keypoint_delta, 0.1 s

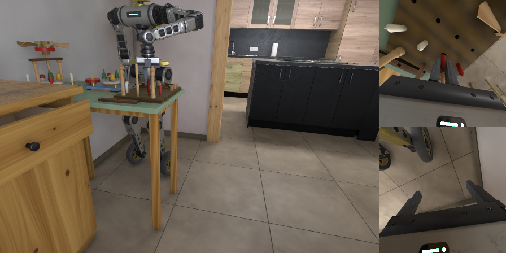R -505 562 1856, 7 100 4, -91 5 41, 110. L -200 171 1046, 0 100 0, 98 0 18, 12. Base. Camera 1032, 1 36 93, 100 -4 0

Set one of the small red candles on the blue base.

R500500500 L486448507489500498513500502
